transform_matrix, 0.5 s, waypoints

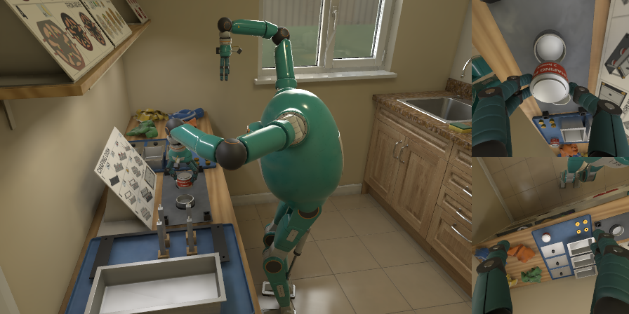R 326 -295 411, 0 0 -100, 0 100 0, 126, tips 0 -75 146, 12 74 147, -12 74 147. L 430 264 120, 0 -22 -98, 100 0 0, 51, tips 0 34 145, 12 -35 146, -12 -34 146. Base. Camera 94 1416 775, 10 -90 -43, -99 -10 -1
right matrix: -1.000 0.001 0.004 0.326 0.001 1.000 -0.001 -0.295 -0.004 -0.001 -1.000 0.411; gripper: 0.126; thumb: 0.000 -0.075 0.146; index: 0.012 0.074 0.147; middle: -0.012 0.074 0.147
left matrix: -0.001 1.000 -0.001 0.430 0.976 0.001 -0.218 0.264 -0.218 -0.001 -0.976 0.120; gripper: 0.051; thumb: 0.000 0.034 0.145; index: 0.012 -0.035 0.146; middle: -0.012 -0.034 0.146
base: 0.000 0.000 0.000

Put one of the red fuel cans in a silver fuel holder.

right matrix: -1.000 0.001 0.004 0.326 0.001 1.000 -0.002 -0.295 -0.004 -0.002 -1.000 0.410
left matrix: -0.002 1.000 -0.002 0.427 0.977 0.001 -0.214 0.297 -0.214 -0.002 -0.977 0.091; gripper: 0.037; thumb: 0.000 0.021 0.142; index: 0.012 -0.023 0.144; middle: -0.012 -0.024 0.145
